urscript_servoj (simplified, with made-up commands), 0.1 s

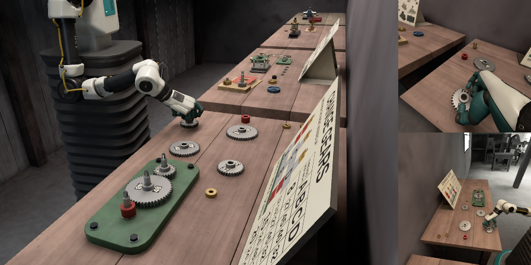R joints -6 8 117 28 -70 12, 415 -173 890, 1 44 -90, 100 1 1, 25, tips 17 19 106, 16 75 108, 6 44 74, -10 40 66, -21 40 59. Torso joints 438. Base. Camera 709 -1219 1354, -21 87 -44, 97 22 -3
servoj([-0.1069, 0.1408, 2.0353, 0.4875, -1.2188, 0.2111])
rq_move(190)
set_thumb([0.017, 0.019, 0.106])
set_index([0.016, 0.075, 0.108])
set_middle([0.006, 0.044, 0.074])
set_ring([-0.010, 0.040, 0.066])
set_little([-0.021, 0.040, 0.059])
set_torso([0.438])
set_base([0.000, 0.000, 0.0000])

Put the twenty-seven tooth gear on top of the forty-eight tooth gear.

servoj([-0.0981, 0.1294, 2.0016, 0.4844, -1.2075, 0.1967])
rq_move(189)
set_thumb([0.016, 0.019, 0.107])
set_base([0.000, 0.000, -0.0001])
